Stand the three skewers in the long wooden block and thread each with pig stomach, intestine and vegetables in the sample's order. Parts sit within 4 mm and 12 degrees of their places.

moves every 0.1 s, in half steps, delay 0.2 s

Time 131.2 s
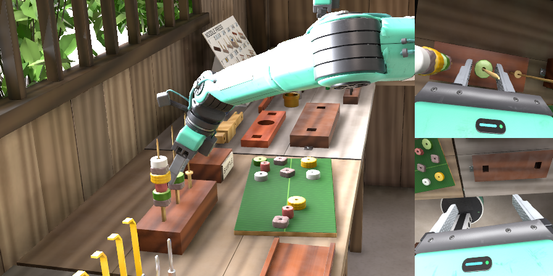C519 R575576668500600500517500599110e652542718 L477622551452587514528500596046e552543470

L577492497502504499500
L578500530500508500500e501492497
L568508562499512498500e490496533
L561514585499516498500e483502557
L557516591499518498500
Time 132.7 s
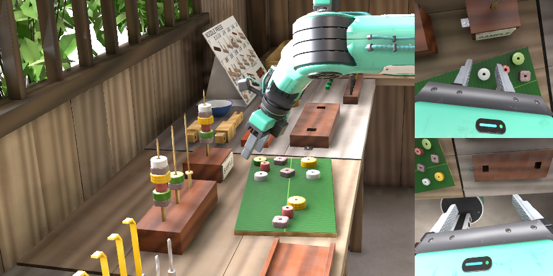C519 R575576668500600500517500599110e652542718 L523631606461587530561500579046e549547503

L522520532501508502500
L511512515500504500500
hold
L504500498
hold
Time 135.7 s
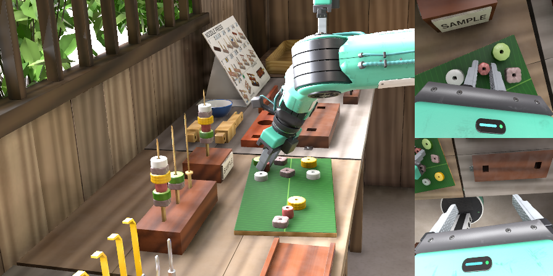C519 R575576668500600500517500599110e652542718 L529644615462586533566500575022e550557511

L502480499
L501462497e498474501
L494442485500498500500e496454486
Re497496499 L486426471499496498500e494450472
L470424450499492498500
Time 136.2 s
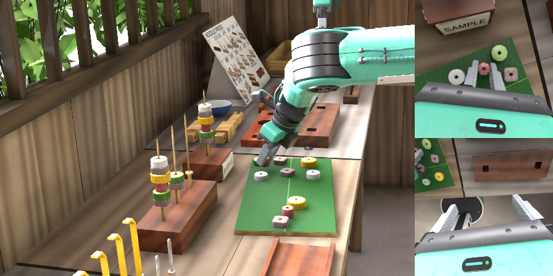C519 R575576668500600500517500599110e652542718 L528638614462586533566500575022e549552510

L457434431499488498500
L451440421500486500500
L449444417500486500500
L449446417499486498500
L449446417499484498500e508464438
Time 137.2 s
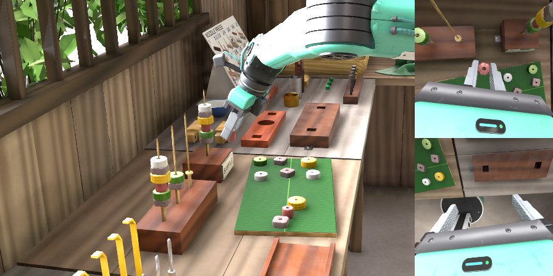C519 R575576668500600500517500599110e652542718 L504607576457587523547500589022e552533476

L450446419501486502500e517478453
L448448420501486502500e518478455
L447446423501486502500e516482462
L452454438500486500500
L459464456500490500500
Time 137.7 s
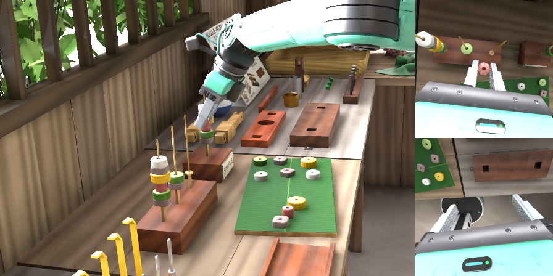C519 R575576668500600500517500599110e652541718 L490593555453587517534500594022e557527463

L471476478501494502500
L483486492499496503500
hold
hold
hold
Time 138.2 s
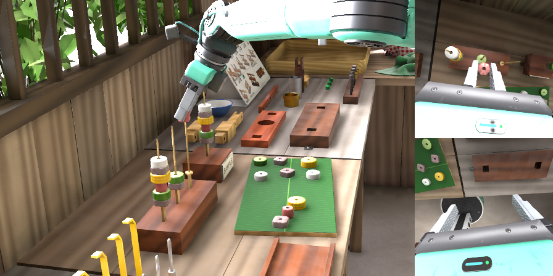C519 R575576668500600500517500599110e652542718 L483588549452587514529500596022e557526462

L501498497
L499498498
L496498500
L490498502
L480498504
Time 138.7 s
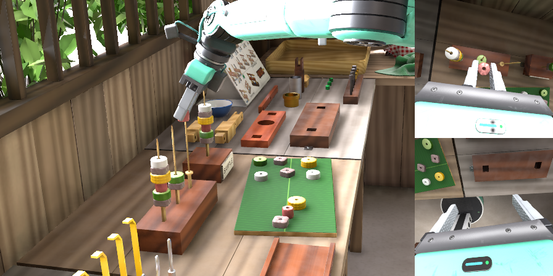C519 R575576668500600500517500599110e652542718 L482588549452586514529500596022e557526462

L475500507
L476504506
L484508503
L493512499
L499518498
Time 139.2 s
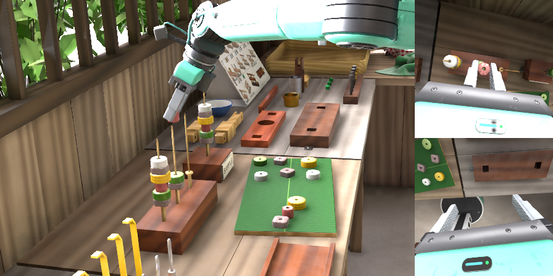C519 R575576668500600500517500599110e652542718 L476589551452587514529500596022e555528466

L501524497e496510506
L502532499e496510506
L502546499
L504566498
L501578497
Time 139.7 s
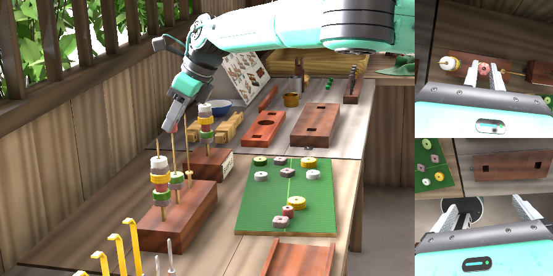C519 R575576668500600500517500599110e652541718 L476597551452587514529500596022e554531467

L501580497
L501568497e492534512
L503552497e494524511
L501530497
L502518499
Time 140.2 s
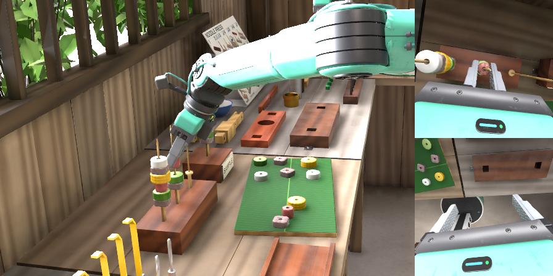C519 R575576668500600500517500599110e652541718 L476615551452587514529500596022e553540469

L501506497
hold
hold
hold
L504498498500500500529
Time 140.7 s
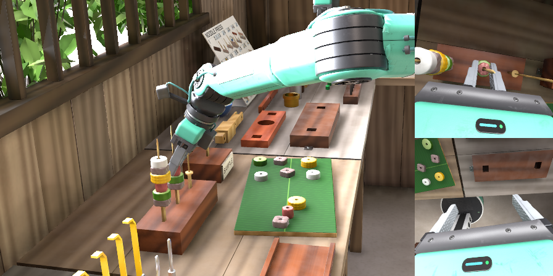C519 R575576668500600500517500599110e652541718 L476618551452586514529500596022e552541469

hold
hold
hold
L509496496
L526494489
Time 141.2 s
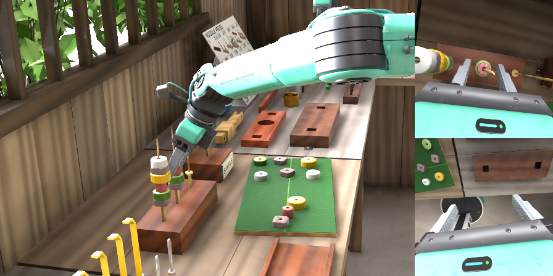C519 R575576668500600500517500599110e652541718 L476618551452587514529500596051e552541469

L552494484500498500500
L583494481502496499500
L602502489501490497500e513486468
L609516501499484498500
L607526515499480498500
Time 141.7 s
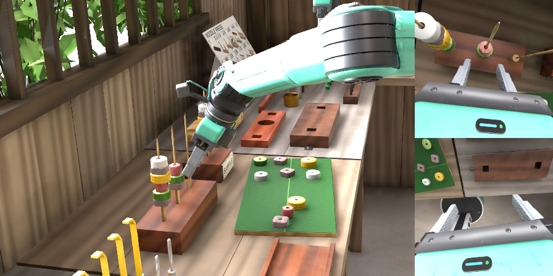C519 R575576668500600500517500599110e652541718 L491617548452587513525499597051e555538461

L606532519499476498500
L605532520499476498500
L605532520499476498500
L606534519500476500500e484518548
L605534520498474501500e483526555
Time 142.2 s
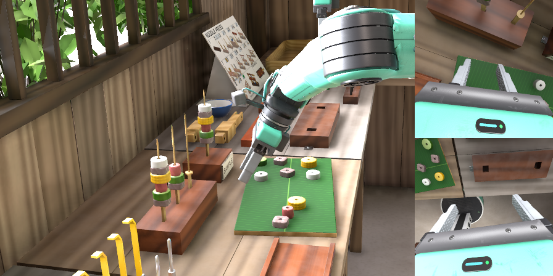C519 R575576668500600500517500599110e652541718 L519625553451587503505500600051e553542466

L590534518498478501500e484530555
L573538512500482500500
L551530506501486502500
L529522503500492500500
L513508501500496500500
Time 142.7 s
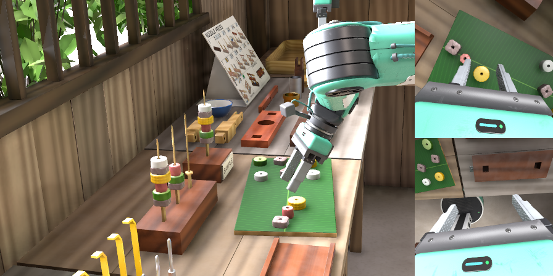C519 R575576668500600500517500599110e652541718 L540635558450587494487500599051e550549478

hold
hold
hold
L499512498
L499524498
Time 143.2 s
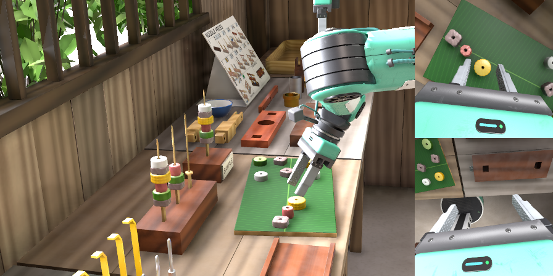C519 R575576668500600500517500599110e652541718 L541636558450587493485500599051e550550479

L501534497
L501532497
L501526497
L501514497
L500504500
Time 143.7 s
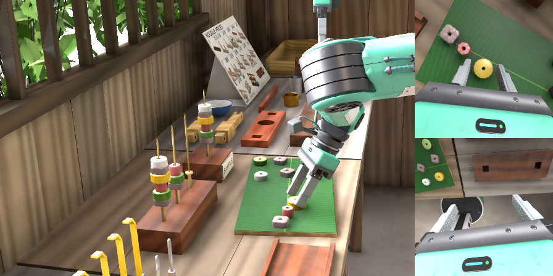C519 R575576668500600500517500599110e652541718 L541644558451587493485500599051e550555480

hold
hold
hold
L501498497500500500497
hold
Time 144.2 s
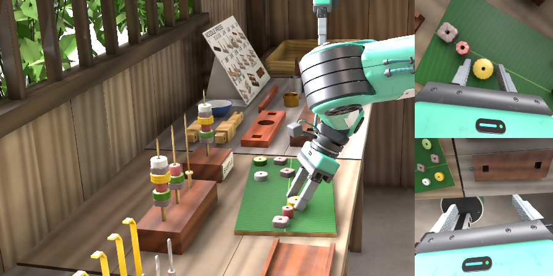C519 R575576668500600500517500599110e652541718 L541644558451587493485500599051e550556480

L501498497500500500497
hold
L501500497500500500497
hold
L502498499500500500497
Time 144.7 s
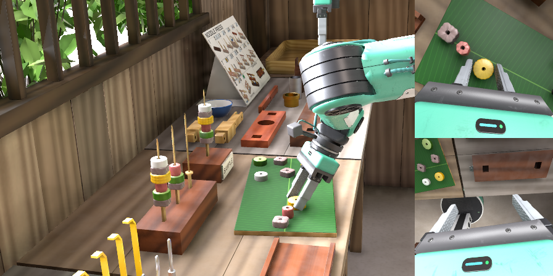C519 R575576668500600500517500599110e652541718 L541644558451587493485500599043e550556480

hold
L502498499500500500497
hold
L501488497
L501470497
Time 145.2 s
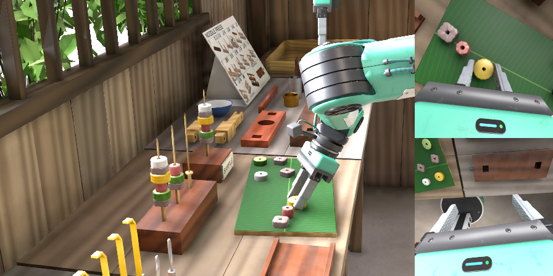C519 R575576668500600500517500599110e652541718 L541644558451587492485500599038e550556481

L494446496501502502500
L480424493500506500500
L457414490502510499500
L433418485501514497500
L420426482499516498500
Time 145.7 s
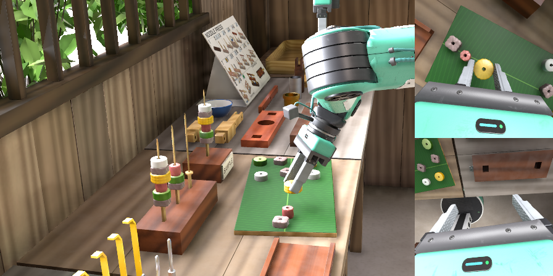C519 R575576668500600500517500599110e652541718 L536630557450587495489500599038e551546475

L414428483500518500500e517450458
L414428483502520499500e518454462
L414428483502520499500
L414428483501520502500
L414430483501520502500
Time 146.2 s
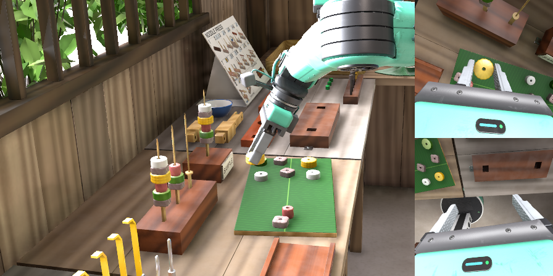C519 R575576668500600500517500599110e652542718 L514611553452588503506500600038e555534464

L414428483501518502500
L412428483501520502500
L422436486501518502500
L432448490501514502500e499492507
L453462496501510502500e497492512
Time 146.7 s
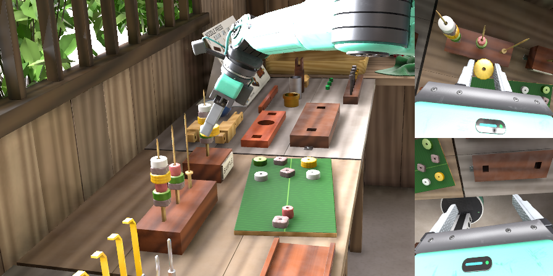C519 R575576668500600500517500599110e652541718 L491593549452587512523500597038e558529459

L470476500501508502500e497494512
L487490501e497500508
L497496499
hold
hold
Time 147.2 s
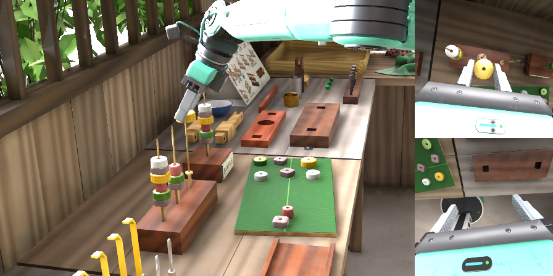C519 R575576668500600500517500599110e652541718 L484588549452587514529500596038e557528461

hold
hold
L496496500
L486496504
L476498506
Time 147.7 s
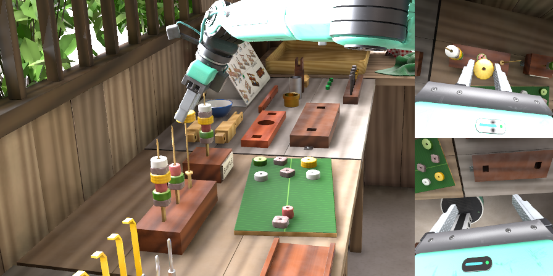C519 R575576668500600500517500599110e652541718 L483588549452587514528500596038e557528461

L470502506
L474504505
L483508505
L490512502
L497518499
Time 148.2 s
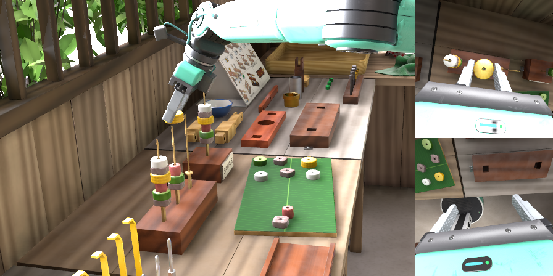C519 R575576668500600500517500599110e652541718 L477589551453587514528500596038e555530466

L501522497
L503526497
L503536497
L502550499e493524509
L502560499e493528509
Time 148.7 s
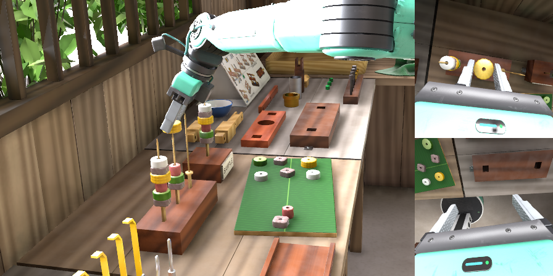C519 R575576668500600500517500599110e652541718 L476596551452587514528500596038e554533466

L501564497e493530509
L501554497
L502540499
L504524498
L503514497
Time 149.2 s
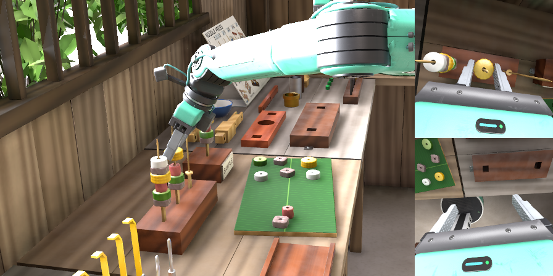C519 R575576668500600500517500599110e652541718 L476611551452587514528500596038e553540468

hold
hold
hold
L502498499500500500512
hold
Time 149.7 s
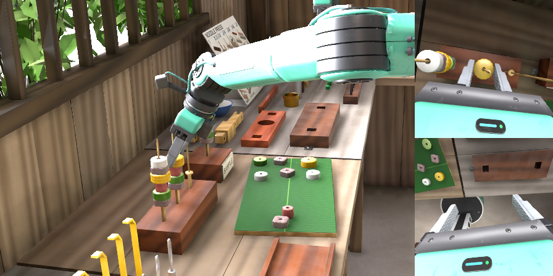C519 R575576668500600500517500599110e652541718 L476613551452587514528500596038e553541468

hold
hold
L511496495
L528494490
L554492488
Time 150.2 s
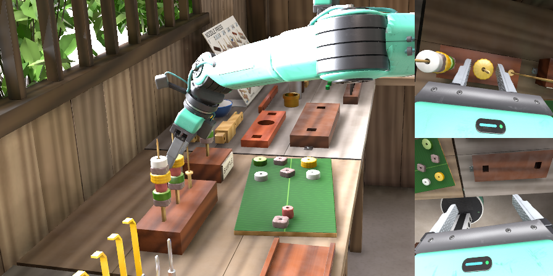C519 R575576668500600500517500599110e652541718 L477613551452587514528500596050e553541468

L576494494
L581500517500502500500e506486489
L575510548500504500500
L568520577500506500500
L565526590499506498500
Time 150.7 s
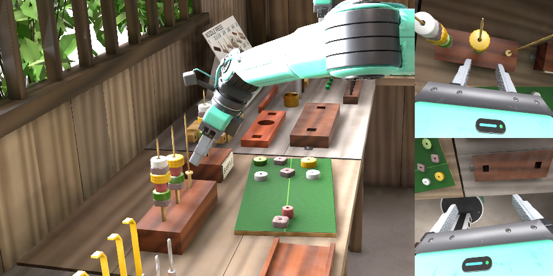C519 R575576668500600500517500599110e652542718 L494612555452586515530500595050e555538464

L564526592500506500500
L562524593500506500500
L561524591500508500500e485514581
L562524593500508500500e488512588
L564524592500506500500
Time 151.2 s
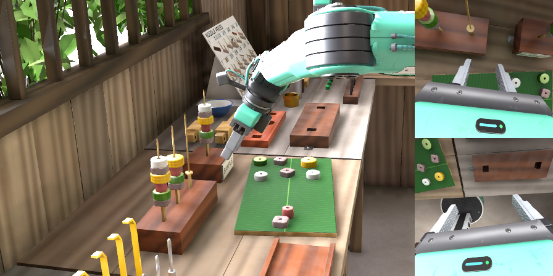C519 R575576668500600500517500599110e652542718 L510620579453587518535500594050e550542482

L564526592500506500500
L562524593500506500500
L562524593500506500500
L562524593503506501500
L561526591503508501500
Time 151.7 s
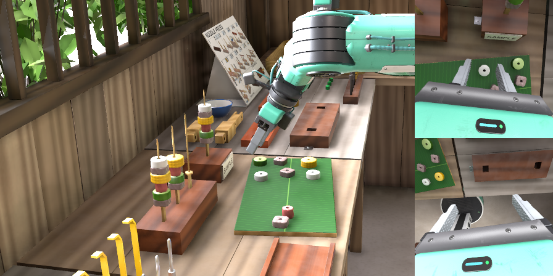C519 R575576668500600500517500599110e652541718 L526627604455587520540500592050e549547506

L557530582e518528586
L546532565500506500500
L532528543
L518520523
L508510509
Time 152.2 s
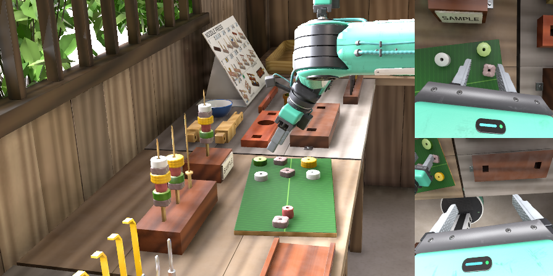C519 R575576669500600500517500599110e652541718 L538635624456587522545500589050e553554525

hold
hold
hold
L504508498501500502497
L506520499501500502496
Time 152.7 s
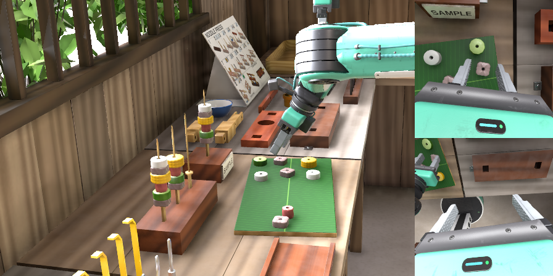C519 R575576668500600500517500599110e652541718 L539636625456587522545500589050e553555526

L506532499
L502534499
L502526499
L501514497
L501504497500500500497
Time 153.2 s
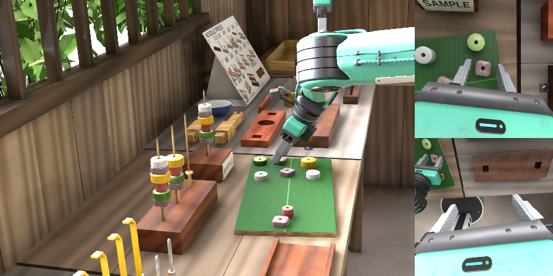C519 R575576668500600500517500599110e652541718 L540644626455586523545500589046e554560528

L501500497
hold
hold
hold
hold
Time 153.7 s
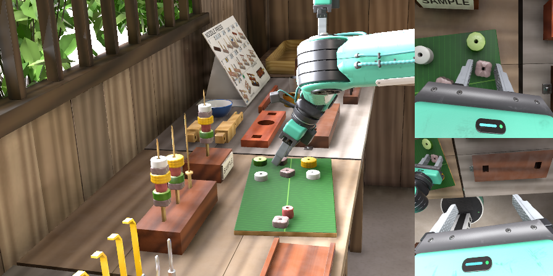C519 R575576668500600500517500599110e652541718 L540645626455586522545500589043e554561528

L501498497500500500497
L501498497500500500496
L501498497500500500497
hold
L502498499500500500497
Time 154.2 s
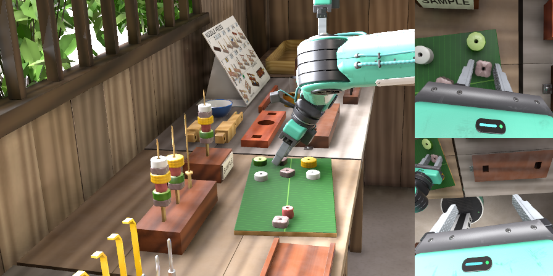C519 R575576668500600500517500599110e652541718 L540645626455587522545500589037e554561528

hold
L502498499500500500497
hold
L501498497502500499497
hold
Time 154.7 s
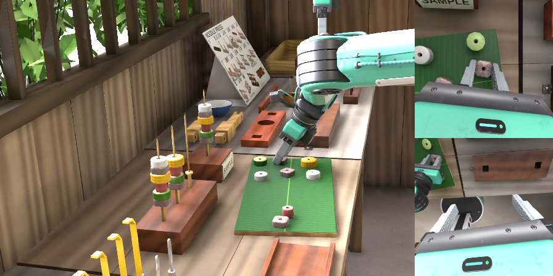C519 R575576668500600500517500599110e652541718 L540645626455587522545500589031e554561528

L501488497
L503472497
L496450491500498500500
L489432481
L476428460500498500500e486450462
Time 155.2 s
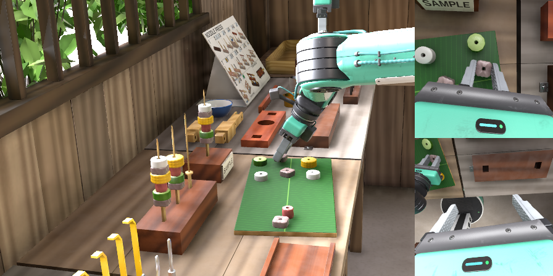C519 R575576668500600500517500599110e652541718 L539639625456587523545500590030e553558526

Re497498499 L460434437500496500500e483450440
L446442421500494500500
L444450415500494500500
L444452415500496500500
L444452415500496500500
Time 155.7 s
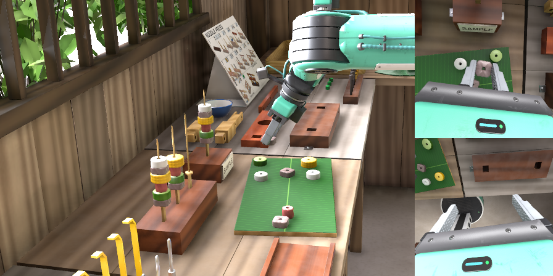C519 R575576668500600500517500599110e652541718 L529624609455587521541500591030e549546509

L446452414500494500500
L444452415500494500500e503466427
L444452415500494500500e507466430
L444452415500494500500e509478429
L446452414500494500500e511482430
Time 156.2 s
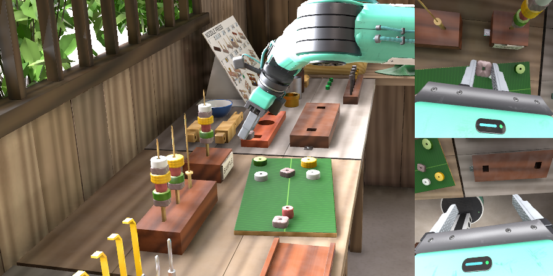C519 R575576668500600500517500599110e652541718 L514611587454587519537500593030e549537488

L445454413
L443452413500496500500
L444452415500494500500
L445452417498494501500
L443452418498494501500e519482453
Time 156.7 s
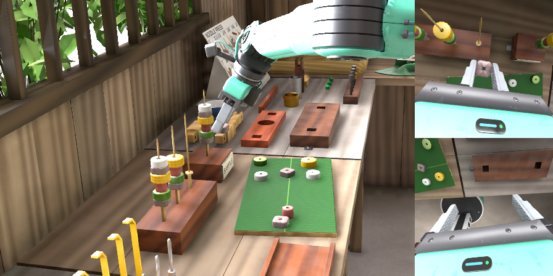C519 R575576668500600500517500599110e652541718 L499599565453587517533499594030e554533469

L445454428501494502500
L449460443
L461470465500496500500
L476484484
L488492497
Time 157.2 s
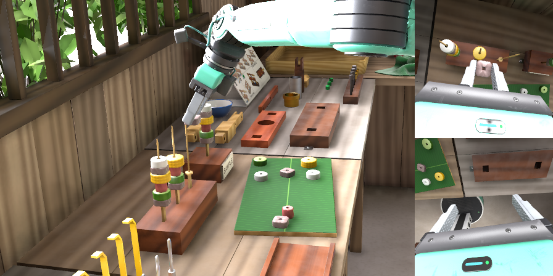C519 R575576668500600500517500599110e652541718 L485589549452587515529500596030e557530460

hold
hold
L504498498
hold
hold
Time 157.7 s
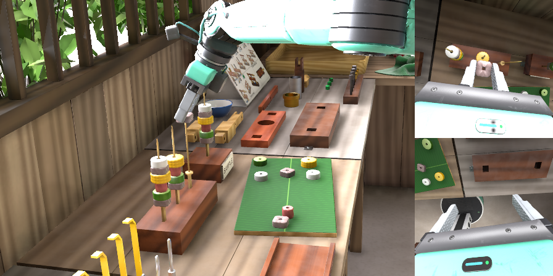C519 R575576668500600500517500599110e652541718 L483588549452587514528500596030e557530461

L496498500
L488496503
L479498507
L473500507
L475504507
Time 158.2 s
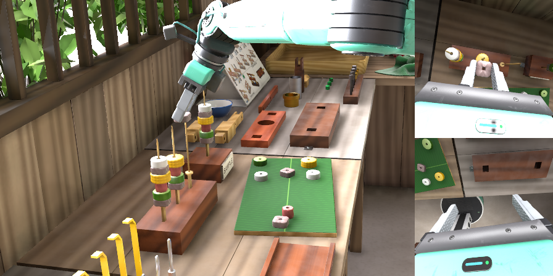C519 R575576668500600500517500599110e652541718 L481588550452587514528500596030e556530463

L483506505
L492512501
L498518496
L501524497e496510506
L501530497e496510506
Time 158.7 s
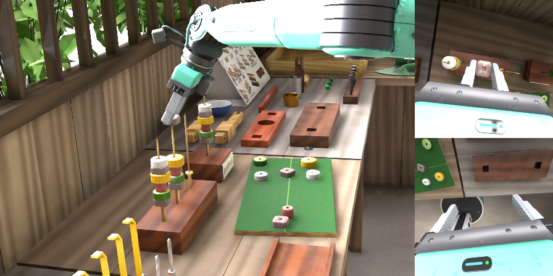C519 R575576668500600500517500599110e652541718 L476591551452587514528500596030e555532466

L502544499
L501560497
L501560497
L501548497
L504530498
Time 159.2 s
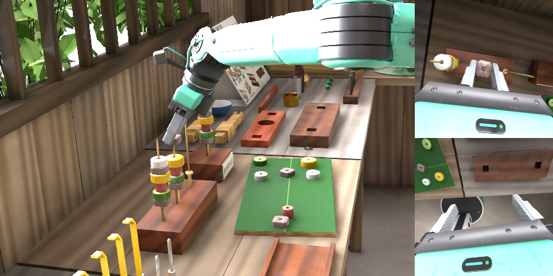C519 R575576668500600500517500599110e652541718 L476604551452587514528500596030e553538467

L504516498
hold
hold
hold
L501498497500500500514
